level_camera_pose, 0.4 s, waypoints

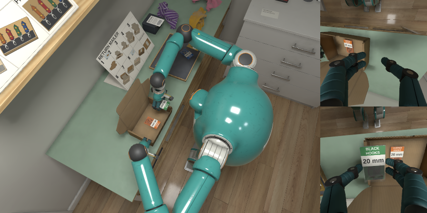R -52 1056 536, 2 100 0, -47 1 -88, 51, tips 0 -34 145, 12 34 147, -12 35 146. L -137 1014 256, -4 95 30, -43 26 -87, 35, tips 0 26 146, 12 -25 147, -12 -25 147. Base. Camera 2032, -5 90 44, 100 5 0
R487764384502600500453501412051t500500500i500500500m500500500 L466753314496595530457526413035t500500500i500500500m500500500 B500500500

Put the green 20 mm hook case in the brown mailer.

R475769367501600500454501411036t500513497i500490498m500491498
